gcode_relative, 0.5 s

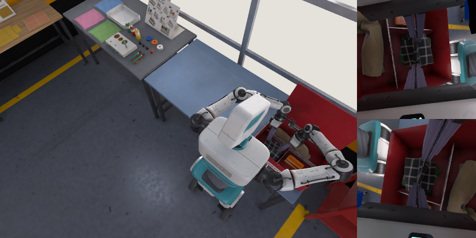R 383 -194 86, -41 23 -89, 91 -2 -42, 3. L 407 -95 96, -42 -14 -90, -91 3 42, 3. Base. Camera -379 -138 1489, 30 39 -87, 69 -72 -8

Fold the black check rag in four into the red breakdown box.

T1 G91 G1 X9.7 Y-1.1 Z-9.3 A0.1 B0.2 C0.0 S0.4
T2 G91 G1 X10.5 Y-0.2 Z-12.9 A0.0 B0.0 C0.0 S5.3
